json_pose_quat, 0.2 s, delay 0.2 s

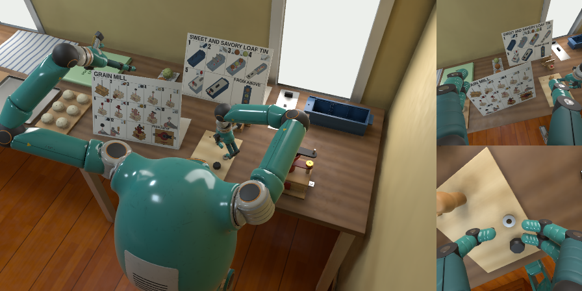R 420 2 52, -1 -1 -100, -50 -87 1, 37, tips 0 -28 130, 12 26 130, -12 25 131. L 341 366 512, 79 -7 -61, -22 -96 -18, 126, tips 0 75 145, 12 -74 147, -12 -74 147. Base. Camera -520 -388 1338, 58 26 -77, 36 -93 -4
{"right": {"position": [0.420, 0.002, 0.052], "rotation": [0.005, 0.966, -0.259, -0.002], "gripper": 0.037, "thumb": [0.000, -0.028, 0.130], "index": [0.012, 0.026, 0.130], "middle": [-0.012, 0.025, 0.131]}, "left": {"position": [0.341, 0.366, 0.512], "rotation": [0.032, -0.887, 0.142, -0.439], "gripper": 0.126, "thumb": [0.000, 0.075, 0.145], "index": [0.012, -0.074, 0.147], "middle": [-0.012, -0.074, 0.147]}, "base": [0.000, 0.000, 0.000]}

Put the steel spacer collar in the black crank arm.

{"right": {"position": [0.421, 0.004, 0.014], "rotation": [0.004, 0.966, -0.260, -0.002], "gripper": 0.030, "thumb": [0.000, -0.023, 0.130], "index": [0.012, 0.022, 0.130], "middle": [-0.012, 0.021, 0.131]}, "left": {"position": [0.341, 0.365, 0.512], "rotation": [0.031, -0.887, 0.142, -0.439]}}
